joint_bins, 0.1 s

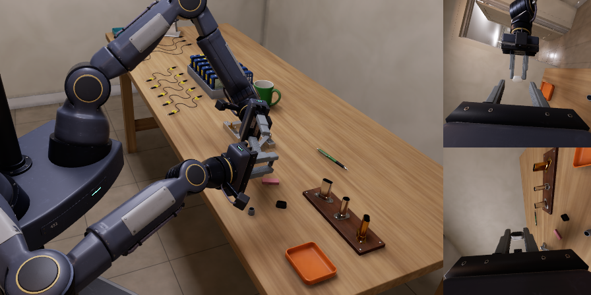R joints 16 98 77 90 33 -23 140, 566 219 207, 49 85 -18, -17 -11 -98, 27. L joints 42 40 4 96 72 77 -45, 519 284 214, 55 -84 -4, -20 -8 -98, 52. Torso joints 539. Camera 780 -524 733, -35 77 -54, 90 44 4

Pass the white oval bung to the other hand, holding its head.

129 130 130 130 126 126 129 1 127 128 129 128 129 127 128 121 128
